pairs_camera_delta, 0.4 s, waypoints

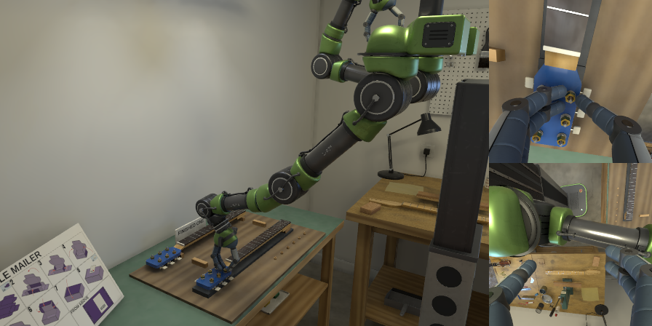R 504 -461 1384, 11 98 14, -83 1 56, 90, tips 0 -54 146, 12 53 147, -12 53 147. L -69 378 1401, -2 96 27, 88 15 -45, 12, tips 0 15 145, 12 -13 146, -12 -14 146. Base. Camera 1672, 1 -96 -27

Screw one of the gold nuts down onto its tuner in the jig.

R: position x=+1 y=+0 z=+0 rotation rx=+0.4 ry=-0.1 rz=+0.4 grip=+1 thumb thumb_x=+0 thumb_y=+0 thumb_z=+0 index index_x=+0 index_y=+0 index_z=+0 middle middle_x=+0 middle_y=+0 middle_z=+0 | L: rotation rx=+0.9 ry=-64.6 rz=-18.4 grip=-1 thumb thumb_x=+0 thumb_y=+0 thumb_z=+0 index index_x=+0 index_y=-1 index_z=+0 middle middle_x=+0 middle_y=+1 middle_z=+0 | base forward=+0 left=-1 turn_left=+0.0
